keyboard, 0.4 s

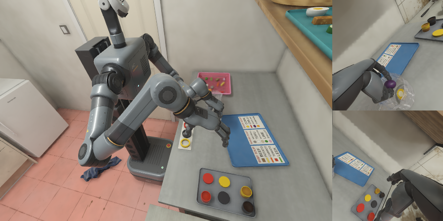R 78 416 304, 1 100 0, 98 -1 -17, 96, tips 17 -13 122, 29 106 123, 6 107 125, -18 107 121. L 205 673 611, 1 100 1, -91 1 42, 9, tips 16 -29 123, 25 -65 124, 6 -45 64, -14 -42 56. Base. Camera 780, -9 69 72, 99 13 0

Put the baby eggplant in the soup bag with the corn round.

L> f24 x1 thumb -1 8 2 index 1 -8 2
